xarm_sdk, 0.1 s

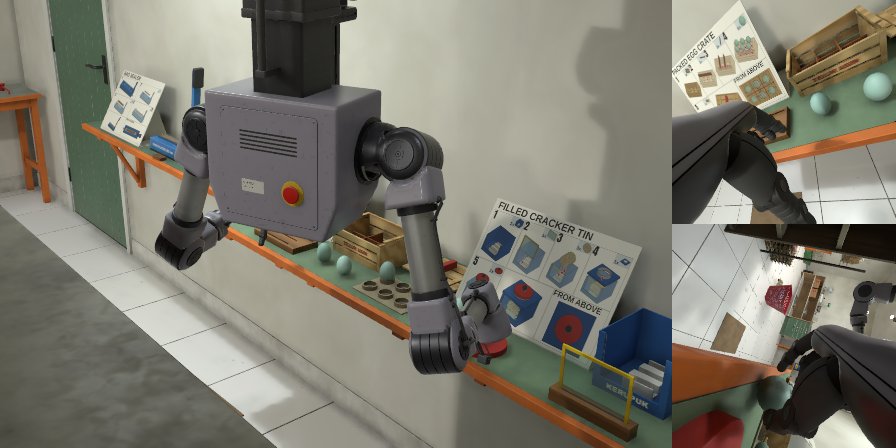R 351 -163 31, 78 44 -45, -51 86 -3, 31, tips 15 15 124, 23 78 126, 5 44 75, -11 40 66, -27 38 60. L 487 386 112, 0 0 -100, -100 0 0, 96, tips 15 12 123, 26 -105 124, 5 -106 125, -16 -106 122, -40 -102 103. Base. Camera -1208 -773 956, 81 46 -37, 49 -87 0
right.set_servo_cartesian([351.0, -162.7, 30.7, -176.5, 63.2, -146.4])
right.set_gripper_position(278)
right.move_thumb(15.1, 14.6, 124.1)
right.move_index(23.3, 78.3, 125.6)
right.move_middle(5.0, 43.8, 74.5)
right.move_ring(-11.3, 40.5, 66.0)
right.move_little(-27.1, 37.8, 59.9)
left.set_servo_cartesian([486.8, 386.0, 112.5, -180.0, 0.1, -90.0])
left.set_gripper_position(850)
left.move_thumb(15.0, 12.0, 123.1)
left.move_index(25.9, -105.4, 124.4)
left.move_middle(5.0, -106.2, 125.3)
left.move_ring(-16.1, -106.3, 121.7)
left.move_little(-39.7, -102.0, 103.2)
base.move(0.0, 0.0, 0.0)

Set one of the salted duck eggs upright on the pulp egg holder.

right.set_servo_cartesian([356.7, -160.7, 23.6, -176.3, 63.0, -146.3])
right.set_gripper_position(281)
right.move_thumb(15.1, 14.4, 124.1)
right.move_index(23.1, 78.4, 125.6)
right.move_ring(-11.3, 40.5, 66.1)
right.move_little(-27.1, 37.8, 60.0)
left.set_servo_cartesian([487.1, 386.0, 112.6, -180.0, 0.0, -90.0])
